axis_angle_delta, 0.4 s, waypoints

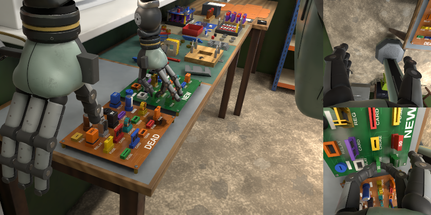R 468 -259 28, -16 1 -99, -99 3 16, 0, tips 0 -7 143, 23 78 145, 0 10 146, -23 87 141. L 399 269 216, 0 0 -100, 0 -100 0, 126, tips 0 76 145, 23 -74 147, 0 -74 147, -23 -74 147. Base. Camera 179 535 471, 27 -82 -51, -93 -36 8

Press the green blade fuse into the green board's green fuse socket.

right position: 0.0 0.0 0.2; rotation: -0.12 -0.99 0.00 2.1; thumb: 0.0 2.8 -1.9; index: 0.0 0.1 0.0; middle: 0.0 -4.7 -3.9; ring: 0.0 0.1 0.0
left position: 0.0 0.0 0.0; rotation: -0.06 -0.98 0.19 0.1
base: 0.0 0.0 0.0
